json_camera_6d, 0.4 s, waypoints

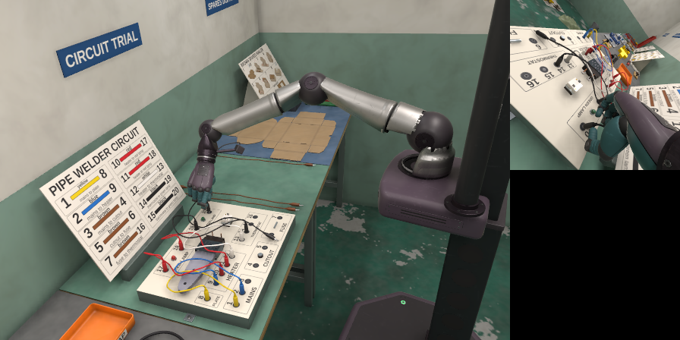R -155 112 1309, -5 86 50, -15 49 -86, 12, tips 17 28 107, 18 66 107, 6 44 74, -10 40 67, -21 39 59. Base. Camera 1591, -7 -86 -50
{"arm": {"position": [-0.155, 0.112, 1.309], "rotation": [0.987, 0.120, -0.107, -0.152, 0.487, -0.860], "gripper": 0.012, "thumb": [0.017, 0.028, 0.107], "index": [0.018, 0.066, 0.107], "middle": [0.006, 0.044, 0.074], "ring": [-0.010, 0.040, 0.067], "little": [-0.021, 0.039, 0.059]}, "base": [0.000, 0.000, 0.000]}

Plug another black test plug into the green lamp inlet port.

{"arm": {"position": [-0.155, 0.111, 1.308], "rotation": [0.983, 0.033, -0.179, -0.172, 0.502, -0.848], "gripper": 0.012, "thumb": [0.017, 0.028, 0.107], "index": [0.017, 0.066, 0.107], "middle": [0.006, 0.043, 0.074], "ring": [-0.009, 0.040, 0.066], "little": [-0.021, 0.040, 0.059]}, "base": [0.000, 0.000, 0.000]}
